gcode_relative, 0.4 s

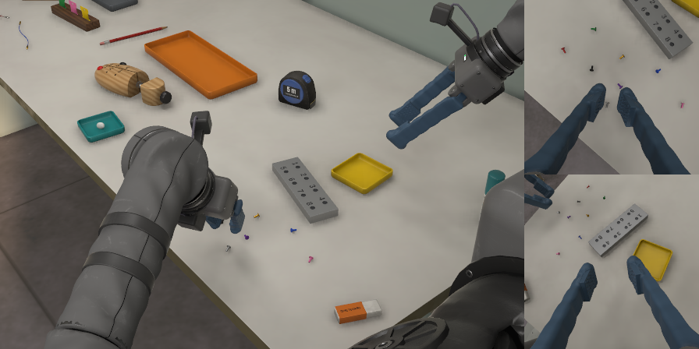R 532 -253 160, 50 45 -74, 67 -74 0, 40. L 613 15 64, 34 -49 -80, -83 -56 -1, 17. Camera -71 410 726, 67 -45 -59, -58 -81 -3

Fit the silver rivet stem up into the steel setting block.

T1 G91 G1 X0.1 Y0.0 Z0.0
T2 G91 G1 X3.8 Y-3.4 Z-17.7 A1.3 B1.2 C-0.8 S16.6
